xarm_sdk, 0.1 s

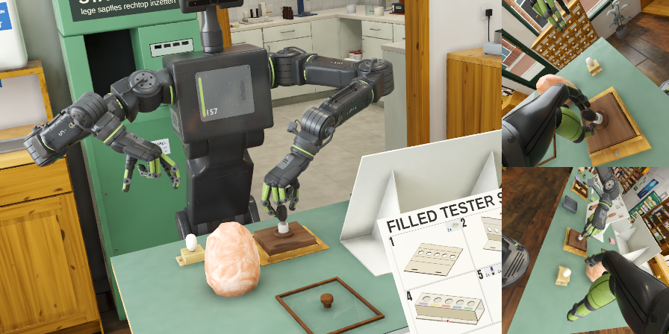R 411 -290 204, 0 0 -100, 32 95 0, 96, tips 16 -12 123, 24 105 124, 6 106 125, -10 40 66, -21 39 60. L 477 6 100, 0 0 -100, -8 100 0, 34, tips 15 -22 124, 24 -71 125, 6 -71 125, -10 -40 66, -22 -39 59. Base. Camera 1752 -447 676, -91 27 -32, 32 94 -10
right.set_servo_cartesian([410.8, -290.4, 204.1, 179.7, 0.1, 161.2])
right.set_gripper_position(850)
right.move_thumb(15.5, -12.3, 123.0)
right.move_index(23.5, 105.2, 124.5)
right.move_middle(6.3, 106.3, 125.0)
right.move_ring(-9.7, 40.2, 66.3)
right.move_little(-21.3, 38.6, 59.9)
left.set_servo_cartesian([476.7, 6.4, 100.3, 179.7, -0.1, -175.2])
left.set_gripper_position(299)
left.move_thumb(15.4, -22.2, 124.0)
left.move_index(23.9, -70.8, 125.1)
left.move_middle(6.2, -71.2, 124.8)
left.move_ring(-10.0, -40.3, 66.0)
left.move_little(-21.5, -39.3, 59.4)
base.move(0.0, 0.0, 0.0)

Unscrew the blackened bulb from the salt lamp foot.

right.set_servo_cartesian([410.7, -290.3, 205.2, 179.7, 0.1, 161.2])
right.move_thumb(15.4, -12.6, 123.0)
right.move_index(24.2, 105.6, 124.4)
right.move_middle(6.4, 106.7, 124.8)
right.move_ring(-9.7, 40.3, 66.2)
right.move_little(-21.1, 39.2, 59.6)
left.set_servo_cartesian([476.8, 5.9, 100.5, 179.7, 0.1, -196.3])
left.set_gripper_position(218)
left.move_thumb(15.9, -30.5, 123.0)
left.move_index(23.9, -67.4, 125.1)
left.move_middle(6.2, -66.9, 124.3)
left.move_ring(-10.0, -40.3, 65.1)
left.move_little(-21.3, -39.4, 59.3)
